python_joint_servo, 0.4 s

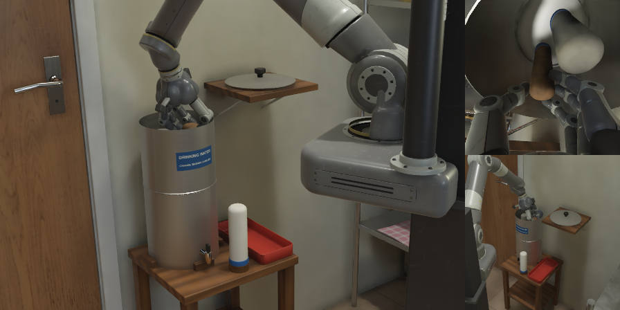R joints -8 43 -22 92 -27 50 -14, 662 -191 866, 3 -42 -91, 100 6 0, 43, tips 0 -34 175, 30 21 178, 0 32 178, -30 10 178. Torso joints 707. Base. Camera -350 1169 1356, 51 -80 -32, -84 -53 -3
arm.servo_j([-0.144, 0.755, -0.378, 1.604, -0.476, 0.871, -0.238])
arm.gripper.move(0.043)
arm.move_thumb(0.000, -0.034, 0.175)
arm.move_index(0.030, 0.021, 0.178)
arm.move_middle(0.000, 0.032, 0.178)
arm.move_ring(-0.030, 0.010, 0.178)
torso.move(0.707)
base.move(0.000, 0.000, 0.000)

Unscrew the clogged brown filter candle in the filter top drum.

arm.servo_j([-0.148, 0.757, -0.381, 1.602, -0.479, 0.878, -0.237])
arm.gripper.move(0.052)
arm.move_thumb(0.000, -0.040, 0.175)
arm.move_index(0.030, 0.026, 0.178)
arm.move_middle(0.000, 0.038, 0.178)
arm.move_ring(-0.030, 0.016, 0.179)
